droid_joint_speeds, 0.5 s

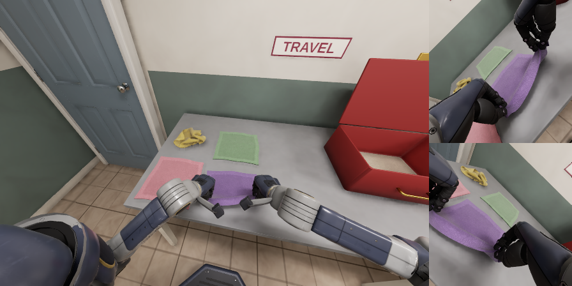R joints 48 61 -96 129 26 -84 63, 402 -87 897, 9 2 -100, 97 23 9, 0, tips 14 39 125, 22 53 126, 5 52 125, -12 47 122, -27 49 110. L joints 62 24 -94 133 8 -93 29, 372 95 877, 5 -1 -100, -97 26 -5, 0, tips 15 -39 125, 22 -52 126, 2 -48 125, -13 -47 122, -28 -49 109. Torso joints 538. Base. Head 12 43. Camera 114 16 1405, 72 15 -68, 20 -98 0

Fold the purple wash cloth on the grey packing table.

[-0.09, 0.05, 0.16, -0.13, 0.12, 0.02, -0.08, 1.00, 0.000, 0.000, 0.000, 0.000, 0.000, 0.000, 0.000, 0.000, 0.000, 0.000, 0.000, 0.000, 0.000, 0.000, 0.000, -0.44, 0.22, 0.58, -0.16, 0.27, -0.06, 0.00, 1.00, 0.000, 0.000, 0.000, 0.000, 0.000, 0.000, 0.000, 0.000, 0.000, 0.000, 0.000, 0.000, 0.000, 0.000, 0.000, 0.000, 0.000, 0.000, 0.000, 0.00, 0.00]
